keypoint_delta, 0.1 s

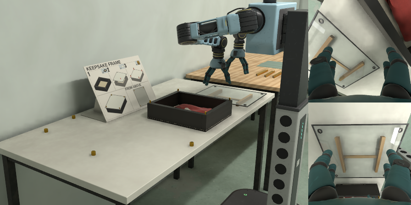R 500 489 2244, -5 100 -7, 82 0 -57, 112, tips 19 -66 131, 19 66 131, -19 66 131, -19 -66 131. L 347 500 2011, 1 100 5, -98 2 -19, 112, tips 19 66 131, 19 -66 131, -19 -66 131, -19 66 131. Base. Camera 1446, 0 30 96, 100 0 0

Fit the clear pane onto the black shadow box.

R519511526500500500500500500t500501500i500500500m500500499r500500500 L497506498499500527504501475t500500500i500501500m500500500r500500500 B500500500
